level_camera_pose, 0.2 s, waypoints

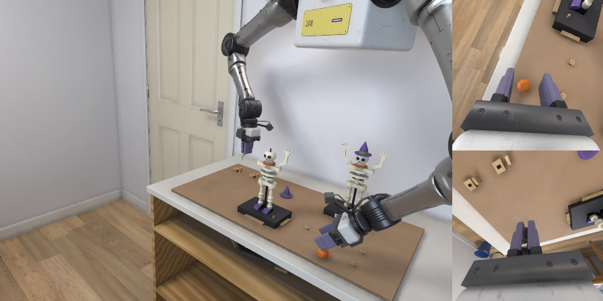R 106 390 1187, -1 100 -1, 58 0 -82, 6. L 304 493 732, -62 70 35, 49 0 87, 47. Base. Camera 1366, 2 32 95, 100 -5 0
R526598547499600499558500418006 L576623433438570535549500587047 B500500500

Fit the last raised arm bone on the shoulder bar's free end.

R527596543499600499570500429000
